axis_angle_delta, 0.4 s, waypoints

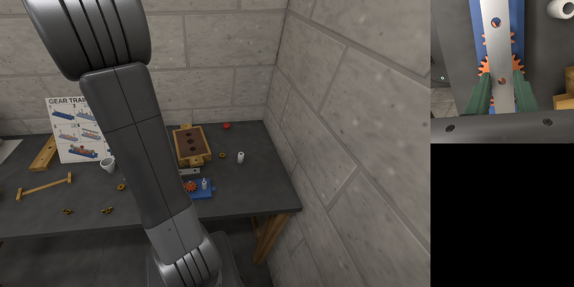R 398 41 128, 0 1 -100, 99 -15 0, 26. Base. Camera -90 -23 705, 70 -20 -69, -27 -96 0

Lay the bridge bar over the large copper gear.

position: -1.1 -3.2 -2.6; rotation: -0.29 0.10 -0.95 1.6; gripper: 0.0
base: 0.0 0.1 0.0
